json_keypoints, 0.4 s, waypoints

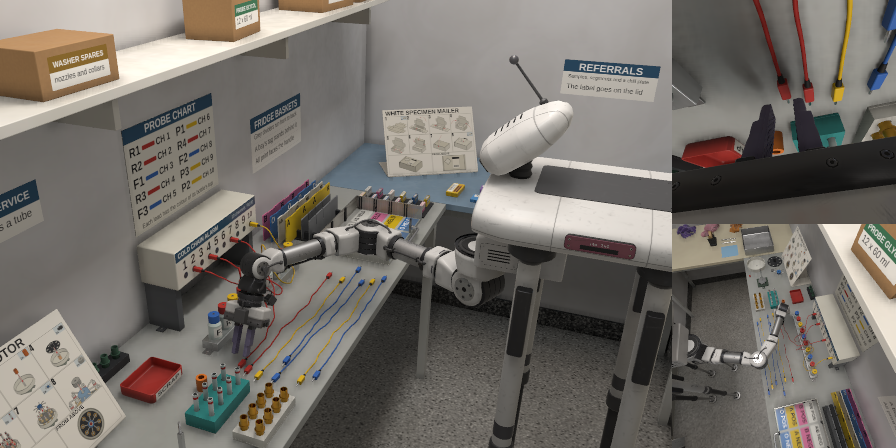R 787 266 895, 2 43 -90, -100 2 -1, 22. Base. Camera 18 1495 1934, 34 -84 -43, -93 -38 0
{"arm": {"points": [784.6, 214.1, 1003.3, 807.7, 265.0, 895.1, 765.8, 266.0, 894.7]}, "base": [0.0, 0.0, 0.000]}

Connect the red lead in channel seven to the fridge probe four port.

{"arm": {"points": [786.7, 213.8, 973.0, 807.9, 264.7, 864.4, 765.9, 264.8, 864.4]}, "base": [0.2, 0.0, 0.000]}
